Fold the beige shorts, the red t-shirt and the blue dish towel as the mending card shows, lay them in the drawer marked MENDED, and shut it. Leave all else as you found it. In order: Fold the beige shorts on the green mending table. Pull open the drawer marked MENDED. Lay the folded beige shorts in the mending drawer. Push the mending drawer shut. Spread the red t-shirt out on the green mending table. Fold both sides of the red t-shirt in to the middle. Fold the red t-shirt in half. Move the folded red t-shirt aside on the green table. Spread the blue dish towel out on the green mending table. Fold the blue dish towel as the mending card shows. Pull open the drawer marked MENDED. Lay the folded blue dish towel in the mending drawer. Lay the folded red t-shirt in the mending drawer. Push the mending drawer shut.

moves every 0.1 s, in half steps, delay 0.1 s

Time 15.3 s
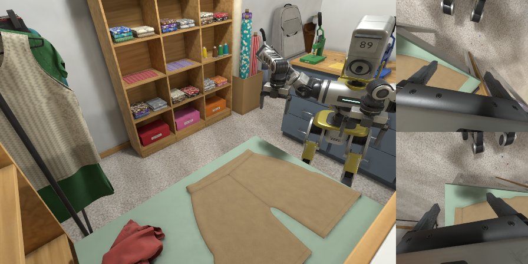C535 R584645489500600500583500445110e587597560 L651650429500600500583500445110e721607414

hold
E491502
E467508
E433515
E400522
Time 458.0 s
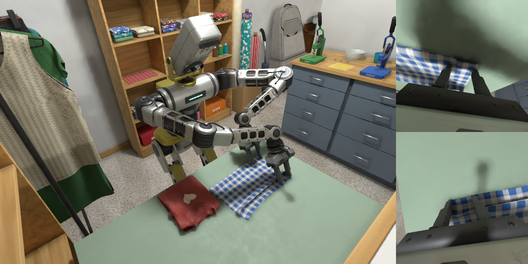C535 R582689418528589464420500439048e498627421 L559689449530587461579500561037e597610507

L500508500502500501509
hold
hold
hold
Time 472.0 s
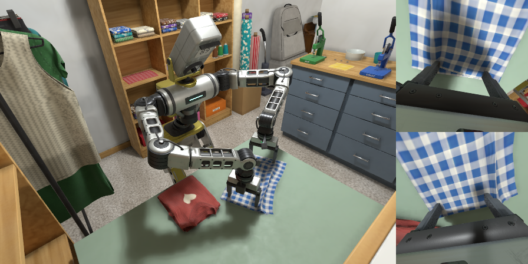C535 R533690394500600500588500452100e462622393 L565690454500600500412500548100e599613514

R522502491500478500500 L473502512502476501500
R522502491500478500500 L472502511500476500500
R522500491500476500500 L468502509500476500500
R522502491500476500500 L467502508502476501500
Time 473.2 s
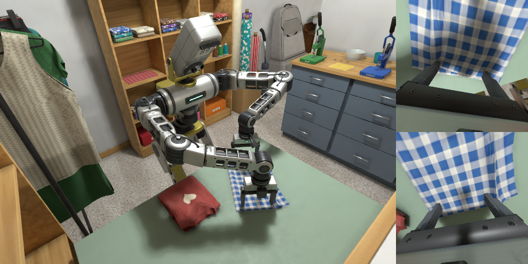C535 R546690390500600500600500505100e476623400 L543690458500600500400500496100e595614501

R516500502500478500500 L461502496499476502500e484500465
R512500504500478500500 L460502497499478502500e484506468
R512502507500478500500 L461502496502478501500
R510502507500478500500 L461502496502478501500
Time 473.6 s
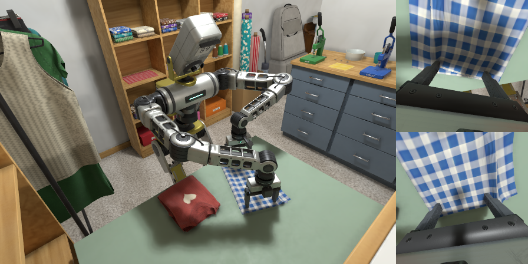C535 R549690390500600500598500519100e479623401 L536690457500600500402500481100e593614496

R510502507500478500500 L460502493500478500500
R508502509500480500500 L459502494500480500500
R506500512500480500500 L462502494500482500500
R506502512500480500500 L466502495499482502500
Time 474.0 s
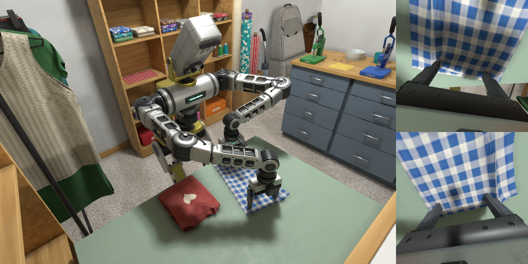C535 R551690392500600500594500534100e481624403 L527690456500600500406500466100e588616489

R505502514500482500500 L466502495499482502500
R505502514500484500500 L466502495500482500500
R502500514500484500500 L466502495500482500500
R502500514500484500500 L470502497502484501500
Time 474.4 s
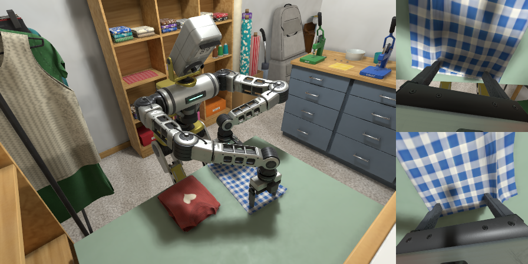C535 R552690395500600500588500547100e481624403 L520690455500600500412500453100e584618483

R502502514500484500500 L472502497502486501500
R502502514500486500500 L474502495500488500500
R499502514500488500500 L475502496500488500500
R499500512500490500500 L480502497499490502500
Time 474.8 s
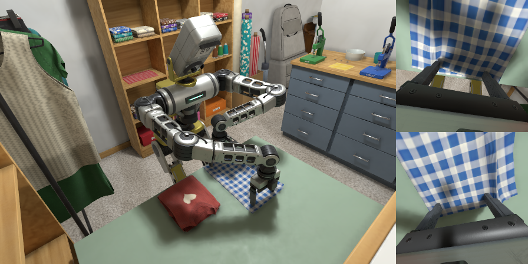C535 R552690398500600500582500557100e481624403 L514690454500600500417500444100e580619478

R500500507 L488502499499494502500
R500502503
hold
hold
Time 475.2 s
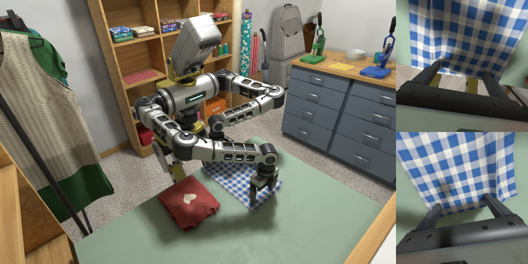C535 R552690399500600500580500560100e481624403 L511690454500600500420500440100e578620476

hold
R500492500 L500492500
R500482500 L500482500
R500476500 L501478498500500500500
R500478500501500498497 L501480498500502500497
R496480499502510494500 L504482498496512495500
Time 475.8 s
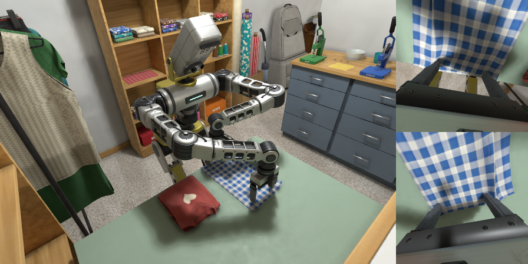C535 R552687399500600500580500560100e480622402 L511687454500600500420500440100e578618476

R491482498504520488500 L508482499491524488500
R486482499506526485500 L514482495488530486500
R480482500506526485497 L522482494491532486496
R476484499506526485500 L529484492491532486500e507468508
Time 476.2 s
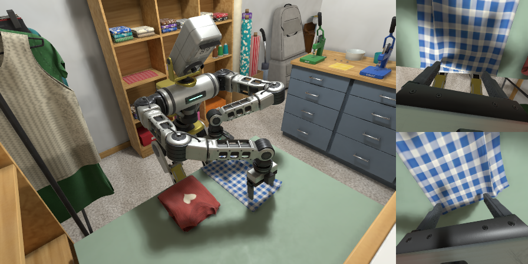C535 R550683399507600502586492550097e475620398 L513683453506600494412502452097e578614476

R471484498506526485500 L533484492490532487500e509468514
R467486498506526485500 L536484489490532487500
R464486498506524485495 L538486489490530487496
R464486498509524484500 L540488487488530486500
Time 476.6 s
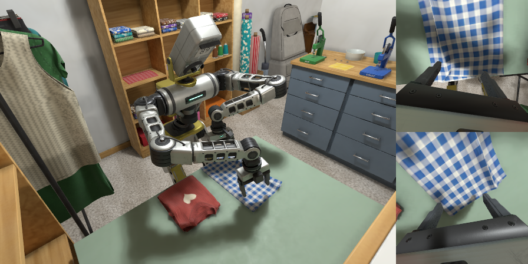C535 R544680399519598504593480532094e462620393 L520680451513598485404509474093e580608478

R464488501508526486500 L540488487488530486500
R466492502506526485500 L538488486491532486500
R469492504506524485496 L536492485491532486496
R471494506506524485500 L534494485490530487500
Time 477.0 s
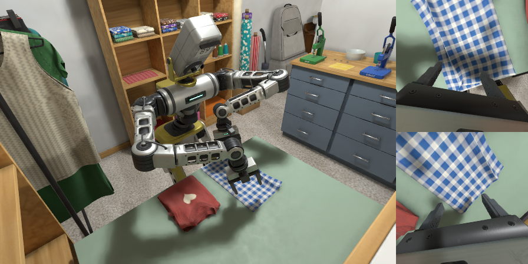C535 R537677399532595504594468513089e448620389 L528677449518595473402518495089e584604484

R475496506506526485500e450502497 L529496484488530486500
R480498510506526485500e456502499 L526498485488530486500
R483500510506526485496e460502500 L522500484490532487495
R482502511506524485500e461508498 L523498482490532487500e514490525
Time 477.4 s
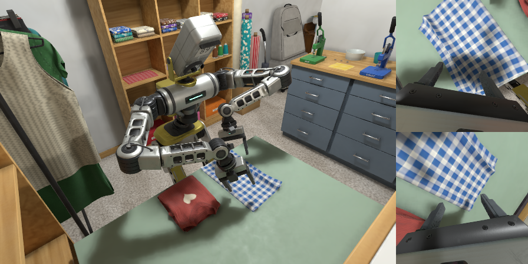C535 R531676401544590501589456491081e435621388 L535676445520589460406529518080e588602491

R483500512506524485500 L522498484490530487500
R483498512506526485500 L522498484488530486500
R484500511508526486495 L522500484490530487496
R484500511506526485500 L520500483490532487500
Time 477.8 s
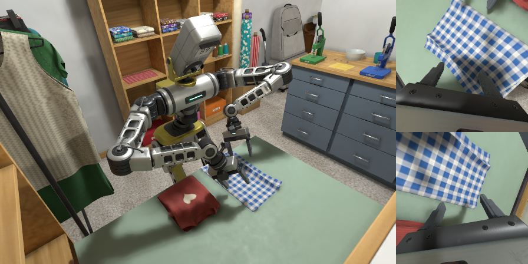C535 R527676403554584496580447473076e427624389 L540676441518584448416540536076e591601497

R483500512506526485500 L520500483490532487500
R484500515506526485500 L519500484488530486500e511496528
R484500515506526485496 L520500483488530486496e511496528
R485500514506526485500 L519500482490530487500e515508534
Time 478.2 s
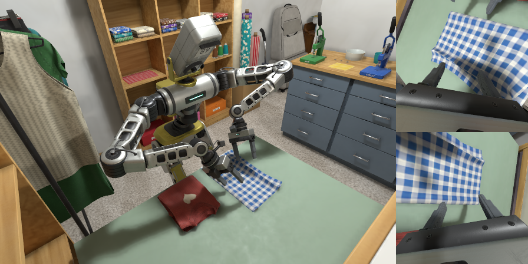C535 R524676406560579489569441458076e422626390 L544676438513578439428550549076e593600502

R486500515506524485500 L519500482490530487500e520526543
R485502516506526485500 L517500480490532487500e519532544
R486500515505524486500 L514498481490530487500e516528539
R493498510504514491500 L508498489493518492500e509516524
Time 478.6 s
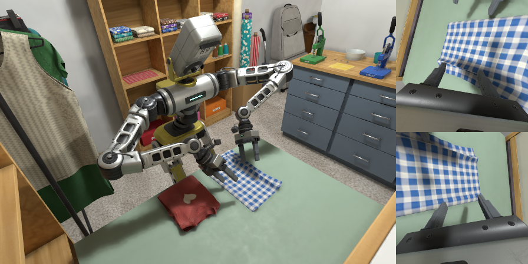C535 R521676409566572481553437443072e418631392 L548676434506572431447561559072e597604510

R498500503502506497497 L505502496498506496497
R500502500500502500497 L501500498
hold
hold
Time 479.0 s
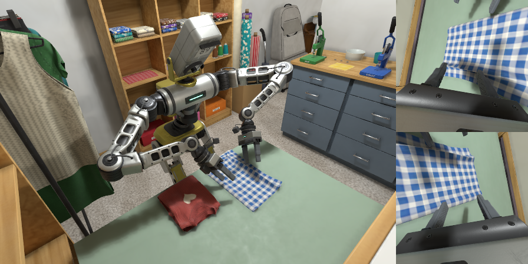C535 R520676410568570477546436439069e417633393 L549676433503570429454564561069e598606513

hold
B496500500
B485500500
R499498502 B470500500
B456500500
